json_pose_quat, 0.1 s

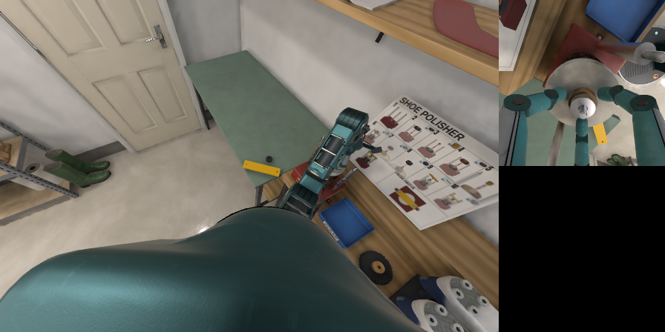R 549 -210 236, -1 0 -100, -70 72 1, 49, tips 0 -33 153, 28 16 153, -28 16 152. Camera 95 18 800, 49 14 -86, 27 -96 0
{"arm": {"position": [0.549, -0.210, 0.236], "rotation": [0.002, 0.377, -0.926, -0.002], "gripper": 0.049, "thumb": [0.000, -0.033, 0.153], "index": [0.028, 0.016, 0.153], "middle": [-0.028, 0.016, 0.152]}}

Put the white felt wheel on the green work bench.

{"arm": {"position": [0.549, -0.210, 0.231], "rotation": [0.001, 0.377, -0.926, -0.001], "index": [0.028, 0.017, 0.153], "middle": [-0.029, 0.016, 0.152]}}
